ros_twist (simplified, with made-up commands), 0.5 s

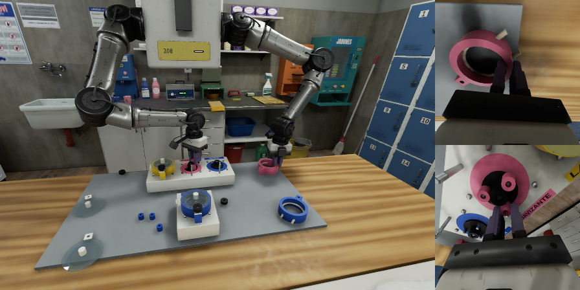R 247 18 92, 0 1 -100, -71 -70 -1, 15. L 260 390 47, 0 0 -100, 16 99 0, 12. Base. Camera 1000 -38 504, -89 18 -42, 19 98 2

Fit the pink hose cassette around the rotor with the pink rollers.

right_twist: {linear: {x: 0.000, y: -0.001, z: -0.010}, angular: {x: -0.02, y: 0.00, z: 0.00}}
right_gripper: {position: 0.030}
left_twist: {linear: {x: 0.000, y: 0.000, z: 0.000}, angular: {x: 0.00, y: 0.00, z: 0.00}}
left_gripper: {position: 0.000}
cmd_vel: {linear: {x: 0.000, y: 0.000}, angular: {z: 0.000}}
